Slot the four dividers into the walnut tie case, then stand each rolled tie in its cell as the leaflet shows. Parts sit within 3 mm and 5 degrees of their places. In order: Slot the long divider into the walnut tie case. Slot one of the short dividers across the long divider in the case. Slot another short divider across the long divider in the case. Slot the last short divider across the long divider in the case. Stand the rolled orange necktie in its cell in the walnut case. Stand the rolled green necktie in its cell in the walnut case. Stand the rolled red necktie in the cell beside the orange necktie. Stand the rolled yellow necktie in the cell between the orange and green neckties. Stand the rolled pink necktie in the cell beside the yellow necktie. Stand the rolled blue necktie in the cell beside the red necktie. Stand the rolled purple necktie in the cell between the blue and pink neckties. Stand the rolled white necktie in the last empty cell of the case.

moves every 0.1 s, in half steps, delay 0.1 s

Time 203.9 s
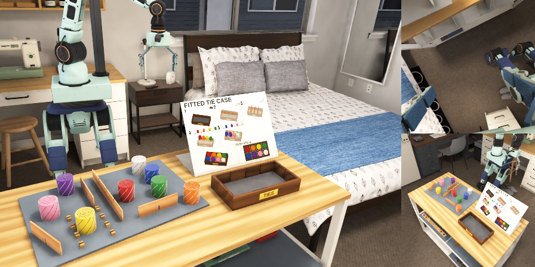C525 R455597628501600500407500463138e374493631

hold
B501501500
B502504501
B503507502
B505511503
B508515504
B510519505
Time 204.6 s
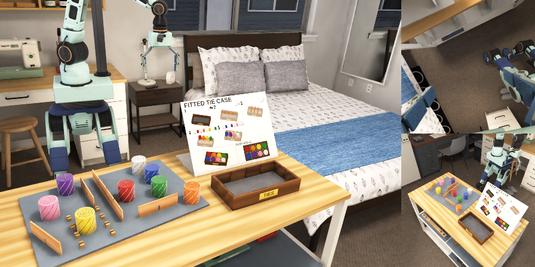C525 R458597629501600500407501463138e377493631

B511522506
B512524507
B514528507
B515530508
B516532508
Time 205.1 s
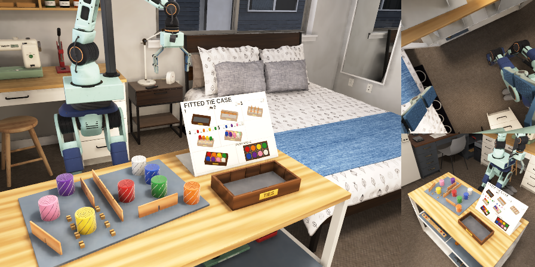C525 R474597630501600500408501460138e395493630

B517534509
B517536509
B518537510
B518538510
B519539511
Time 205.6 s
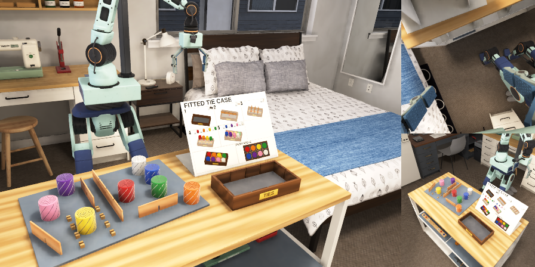C525 R494597633501600500410500457138e413493630

B519539511
B519538510
B519538510
B519537510
B518537510
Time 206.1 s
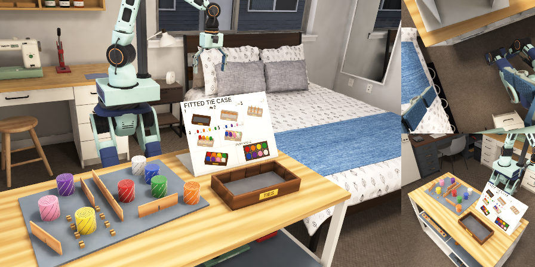C525 R518597637500600500411500454138e437493631

B517535509
B516532508
B515529508
B514527508
B512525507
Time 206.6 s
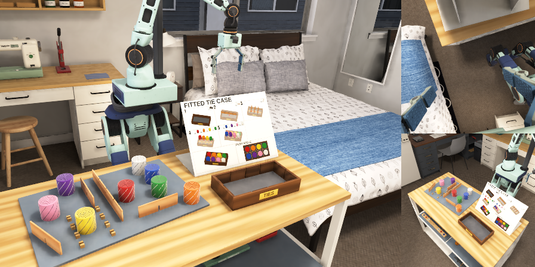C525 R540597641500600500413500450138e461493633

B511523506
B510519505
B508516504
B506512503
B504508502
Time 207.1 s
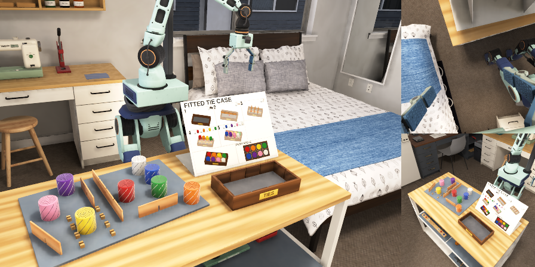C525 R551597644500600500414500449138e471493634

B502504501
hold
hold
hold
hold
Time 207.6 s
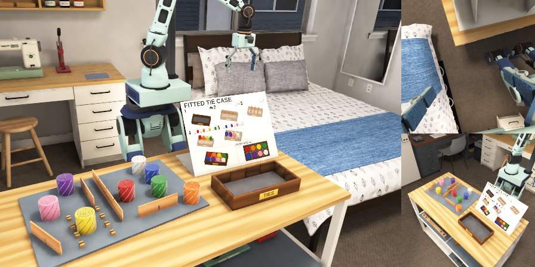C525 R554597645500600500414500449138e473493634

Re502502485
Re502502477
Re503502479
Re503502479
Re504502476
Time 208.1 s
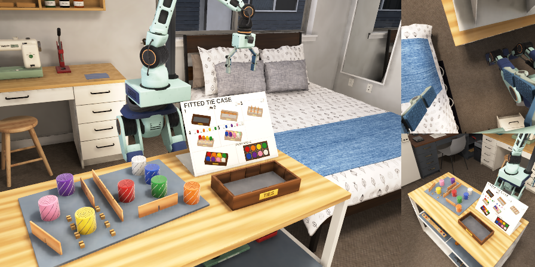C525 R554597644500600500414500449138e473493631

Re503504474
Re505504472
Re504506470
Re506506467
Re507508465
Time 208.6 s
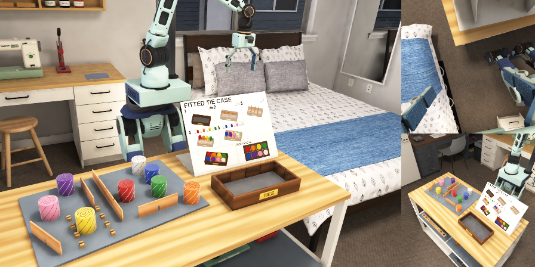C525 R554597644501600500414500448138e475494624

Re508510461
R500500500e511514456
Re512516451
R498500499500500500460e510518452
R481500484500500500460e485506469
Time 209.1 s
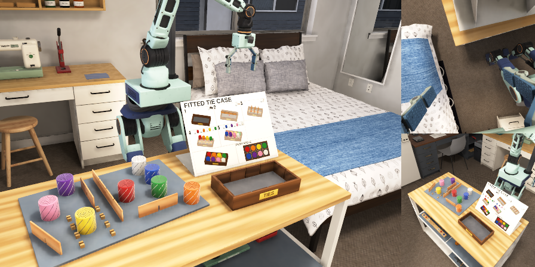C525 R554597644500600500414500449138e477497613

R460500467500500500460e456492483
R443498457500500500460e436484494
R439500452500498500460e427482507
R439500450501498502460e425480520
R439500450501500502460e429488507
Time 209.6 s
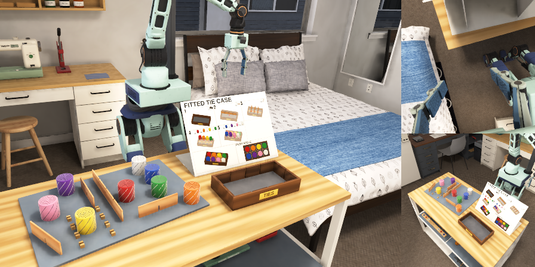C525 R543597636501600500415501448098e465496609

R437500451501500502460e434502476
R434500445501500502460e430516448
R425500437499500502460e421526436
R418500433499500502465
R416500434
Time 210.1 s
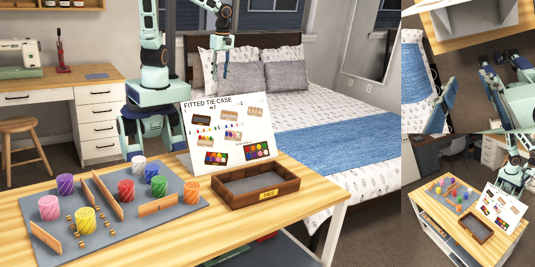C525 R525597621501600500415501447043e444498600

R415500432
R415502430
R417504429499498502500
R419506431
R419506429
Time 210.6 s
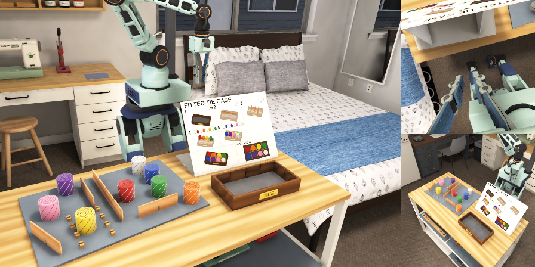C525 R502597603502600500415501447022e416511589

R418508425
R422510424
R423514423499498502500
R425514423e442552514
R427516422e449550512
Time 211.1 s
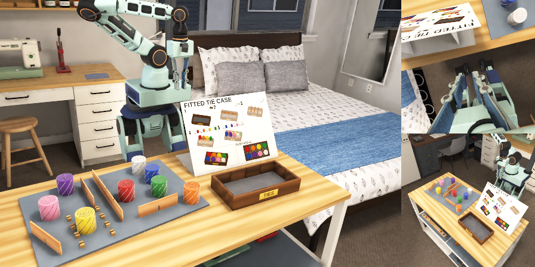C525 R481599583502600500416501446022e392527591

R429520420e458546511
R433522419499498504500e467540509
R434524416
R435528414
R437532413e482536496
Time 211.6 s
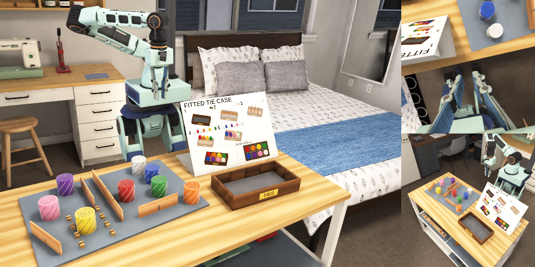C525 R462604561501600500416501445022e380540594

R443534412
R449536412499498502500
R451540412e500532477
R455544411e502538470
R459548410
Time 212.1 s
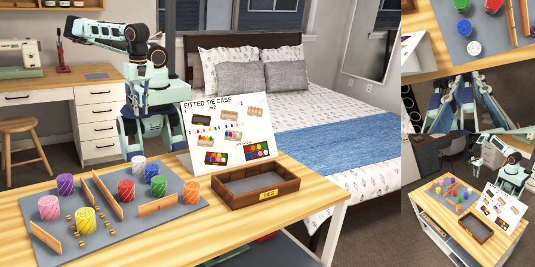C525 R447613538501600500417501444022e377550592

R465550410
R467552409499498502500
R467554409e522536457
R469554409e523540456
R469554407498498501500e527538455
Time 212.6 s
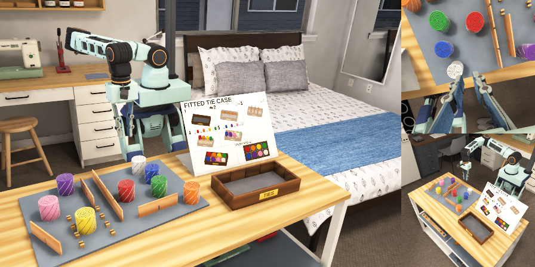C525 R437626514500600501417501444022e381559582

R469554409e533534454
R467558409e539536452
R470560413e543536453
R475560424e540540458
R484556446497498503500
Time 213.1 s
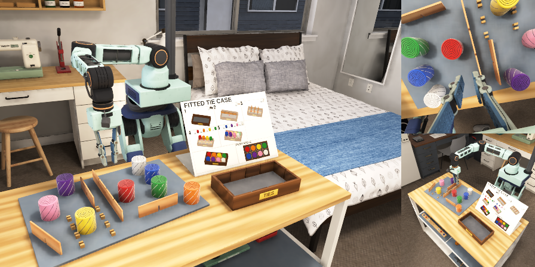C525 R428641490501600501418502443022e390569569

R490544470
R496522486
hold
hold
hold
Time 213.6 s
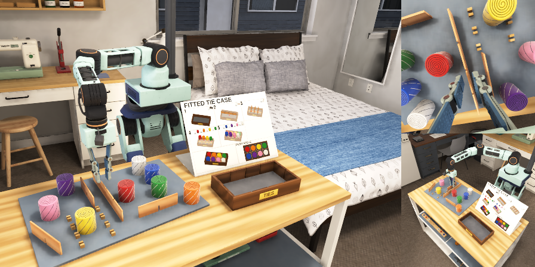C525 R425649482500600500418500443022e395575564

R502520501501500502500
R503538503
R505552503501500502500
R502554501e501532498
R500550500
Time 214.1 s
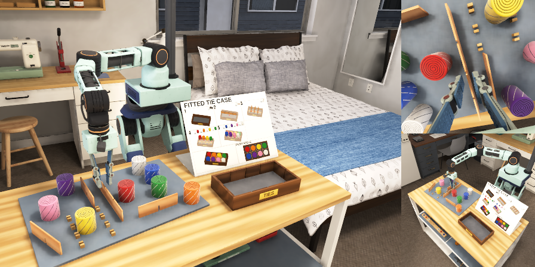C525 R426656482499600500418499443022e395577564

R499538498
R500520500
hold
R500500500
R500500500500500500478
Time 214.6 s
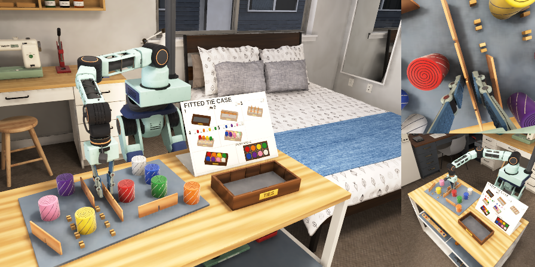C525 R426665482499600500418499443022e396582564

hold
hold
hold
hold
hold
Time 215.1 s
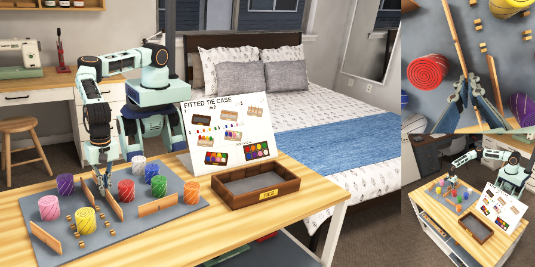C525 R426665482499600500418499443003e396582564

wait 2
R500472500
R500442500
R504414501e497456505
R513404503e502454501
R541418508500494500500e509464495
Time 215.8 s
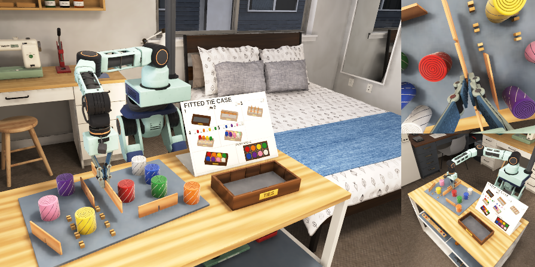C525 R426654482499600500418499443003e395576564

R568448513500488500500
R578474512502476499500
R580486514502466499500
R589496515502464499500e530500482
R602500518500464500500e536506478
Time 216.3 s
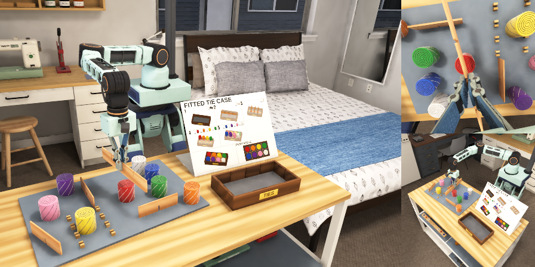C525 R443640485499600500429499430003e400568562

R610504518500464500500e545506473
R609502518499466498500e549502472
R609502518501466498500e555500473
R609502518501466498500e557504474
R608502517499468498500e560504476
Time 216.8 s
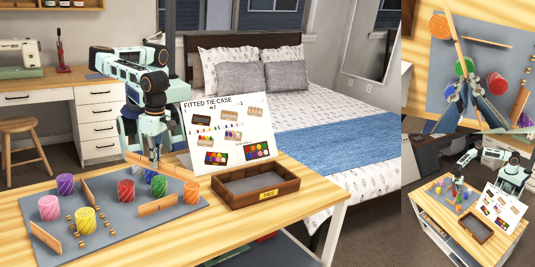C525 R472641490499600500456500410003e412569555

R609502518499468498500e566504476
R609502520500466500500e571504479
R609502518500466500500e574506482
R609502518499466498500e580506483
R607502519499466498500e581506486
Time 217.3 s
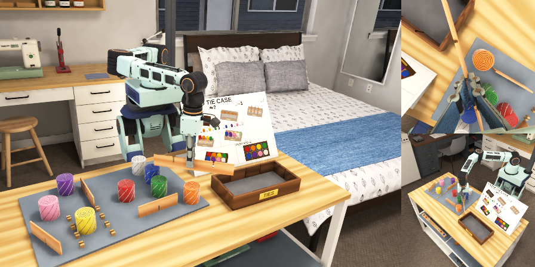C525 R501641495499600500486500401003e432570548

R609502520499466498500e585506492
R609502518499466498500e588504497
R606502517498466499500e591508500
R604502518498464499500e591506507
R587504514498464499500e579504510
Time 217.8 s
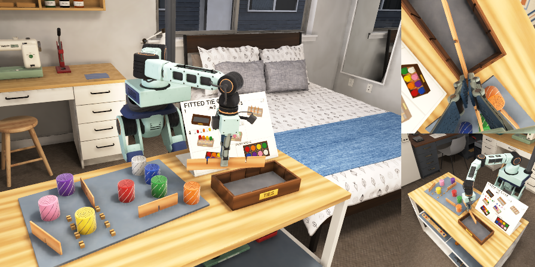C525 R530642500500600501518501402003e456572547

R569504510499466498500e565506511
R567510511499472498500e566514513
R572520514499480498500
R561534512
R541538506498498501500
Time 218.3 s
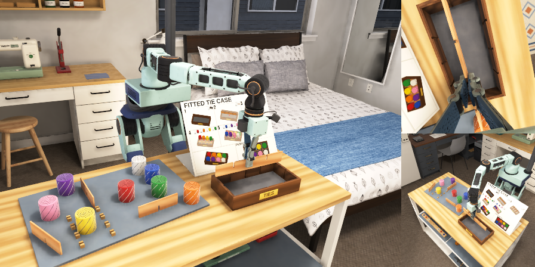C525 R552644504500600501545501411003e477575551

R521528503
hold
hold
R498498499
hold
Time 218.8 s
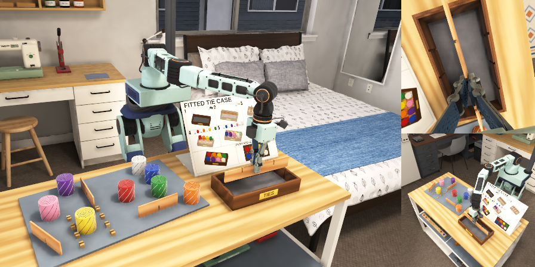C525 R557650505500600500546500411003e484578553

hold
R501502502498500501500
R499506502497500503500
R499506502497498503500
R501504502497498503500
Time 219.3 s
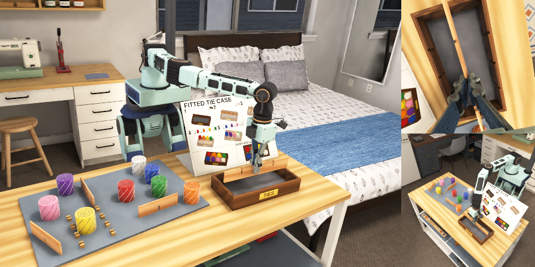C525 R557651505499600499546499411003e483578553

hold
hold
hold
R498500501
R499502502
R499504502
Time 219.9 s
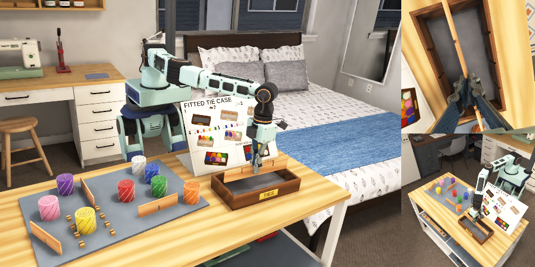C525 R557651506498600497547499412003e483578553

R500508500
R500512500
R502510501
R502506501
R504508501502500499500
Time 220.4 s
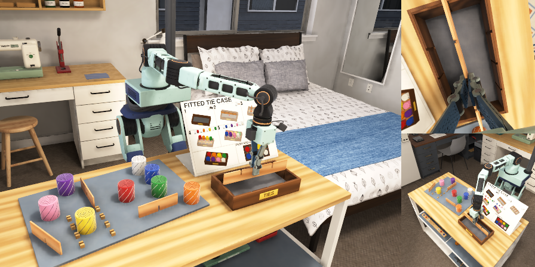C525 R557653506498600497547499411003e483579553

R502512501501500498500
R501512502501500496500
R498506501
hold
hold
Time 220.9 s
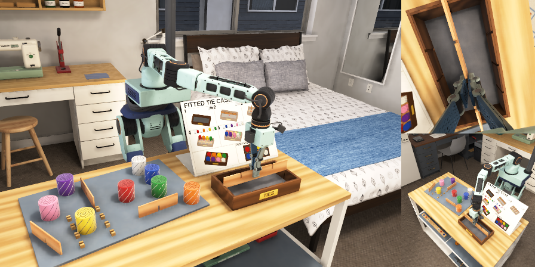C525 R557655506501600498546498411003e481580552

R500510500
R500520500
R500528500
R500530500501500502500e507522504
R498534501
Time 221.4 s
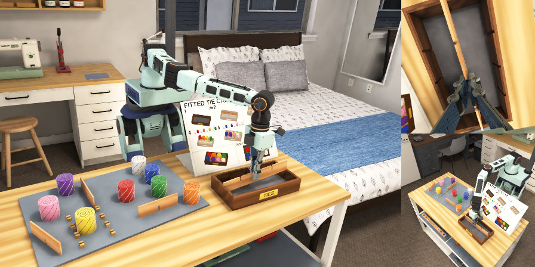C525 R557658506501600499546498411003e481581552

R498544501
R498546501
R498542501
hold
R498532501
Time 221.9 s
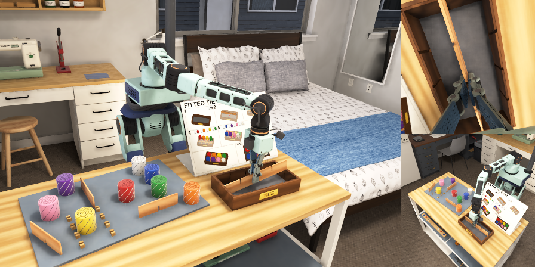C525 R557661506501600499546498411003e482584552

hold
hold
R500514500
R500498500502500501500
R500490500501500502500
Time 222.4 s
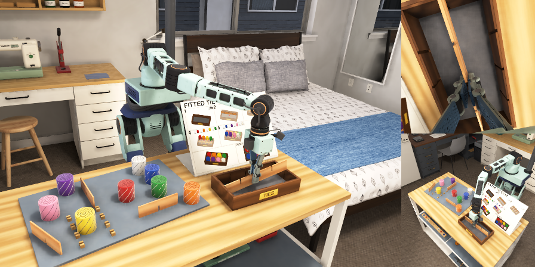C525 R557662506501600499546498411003e482584552

R499484498499500504500
R498482499496500507500
R498482499494500510500
R499482498494500510500
R500484500496500509500
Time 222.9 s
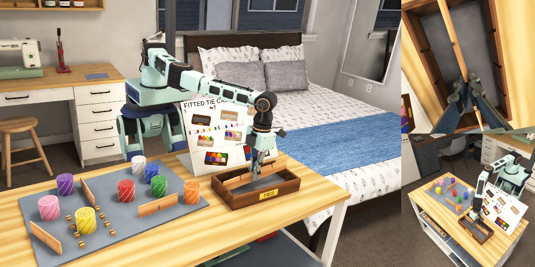C525 R557658506496600497546499411003e485581553

R500490500496500509500
R500494500498500507500
hold
R500498500498500501500
hold
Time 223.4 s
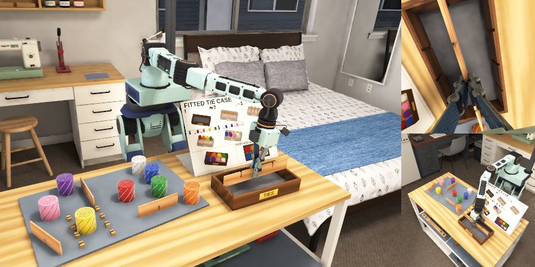C525 R557656506490599495546500411003e490579556

R500500500
hold
R498504501
R498504499
R498506499499500502500
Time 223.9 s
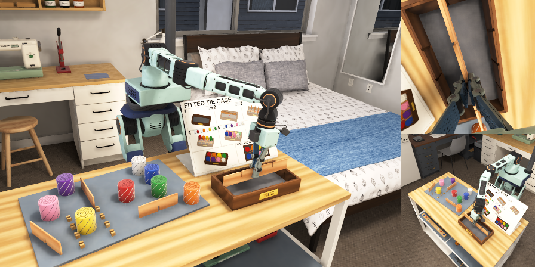C525 R557656506490599494546499411003e489579555

R500510500497500505500
R500512500497500505500
R500512500499500504500
hold
R500504500
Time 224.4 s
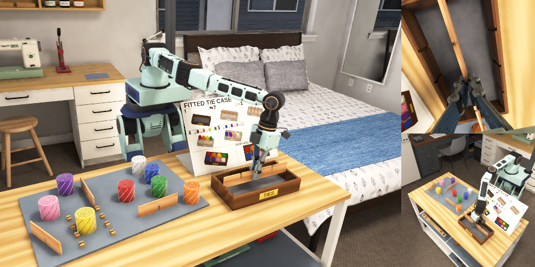C525 R557658506486599492546500411003e492580557

hold
hold
R499508498
R499518498
R500524500
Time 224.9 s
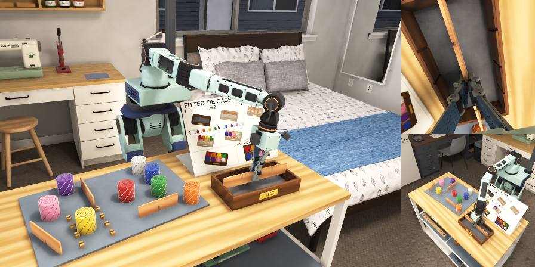C525 R557659506486599493546500411003e493581557

R498526501
R498526501
R500524500
R500518500
R499512498
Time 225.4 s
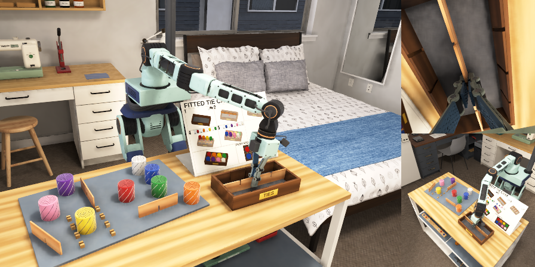C525 R557666506486599492546500411003e493584558

R499506498
hold
hold
R500504500500500500512
Re496510499
hold
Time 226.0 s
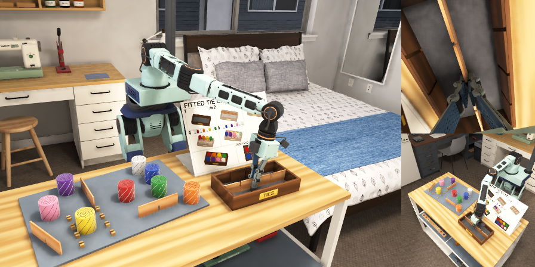C525 R557667506486599492546500411003e494585558

hold
hold
hold
R500484500
R500458500
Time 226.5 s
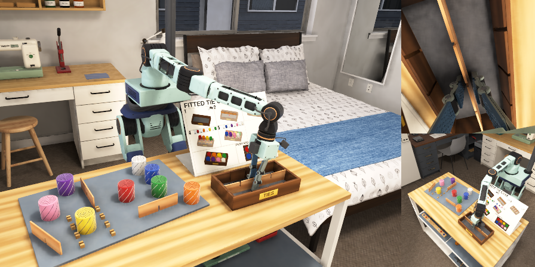C525 R557667506486599492546500411018e493586558

R494428500
R485410498
R465412495500504500504e449454479
R440436491500508500500
R423464490501518498500
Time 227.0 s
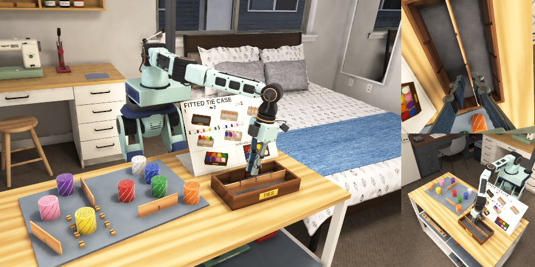C525 R552647505486599492545499411021e482574552

R416482489501530496500
R410492489501534496500
R401498487501534498500e403496485
R393500485501532498500e399504488
R391502486501530498500
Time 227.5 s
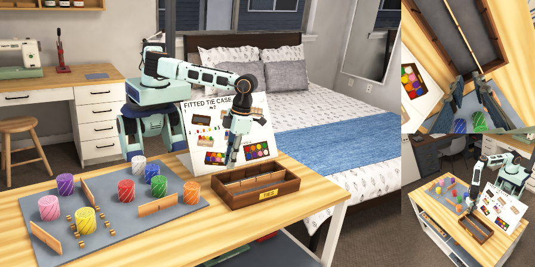C525 R530643502488599494522497402022e461570547

R388502485501530498500
R391504486501530498500e405498507
R393502485501530496500e409502510
R391502486501532496500e409502516
R391502486499532498500e416498520
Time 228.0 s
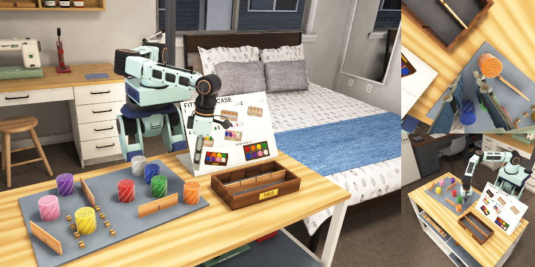C525 R500644498490599497494497400022e433570548

R391502486499530498500e421500523
R390502484501530498500e426502526
R393502485501530498500e431502529
R393502485499530498500e436500530
R391502486499530496500e435500534
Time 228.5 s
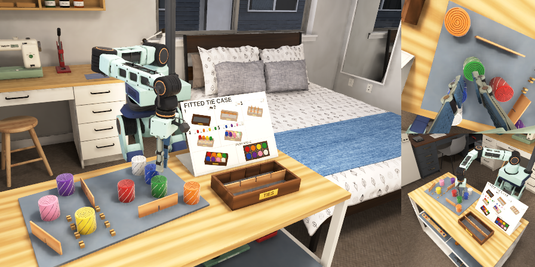C525 R471644494493600499465497406022e411570555

R393502485499530496500e442506532
R393502485499530498500e449504532
R390502484499530498500e454502531
R393502485499530498500e460502529
R399502488499532498500e466506526
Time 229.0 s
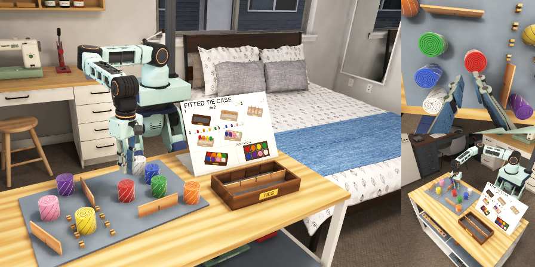C525 R441645490497600500440498420022e396571564

R412502488499534496500e471508522
R420504488499532496500e477504521
R425508489499526498500e483506515
R431512490500516500500e487508514
R438518492e490512509
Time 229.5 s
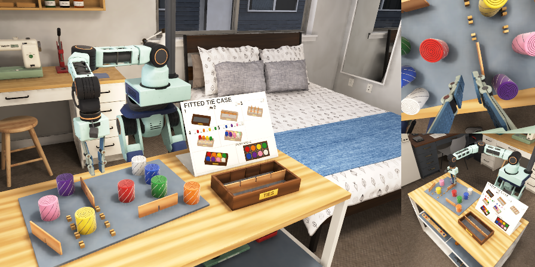C525 R417646487500600500420500440022e388573570

R459520494
R482510496
hold
hold
hold
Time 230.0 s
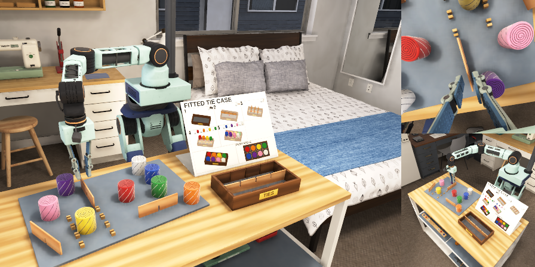C525 R408649485500600500418500443022e387575571

R501520502498500501500
R501540502
R500552500
R500552500
R500550500
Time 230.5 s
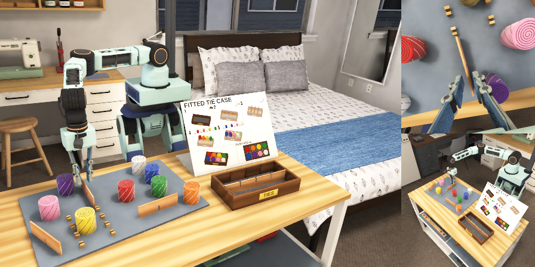C525 R408656485500600500418500443022e387578571

R500540500e501526502
R500522500e500520500
Re499508502
R500498500
R502500499499500502478
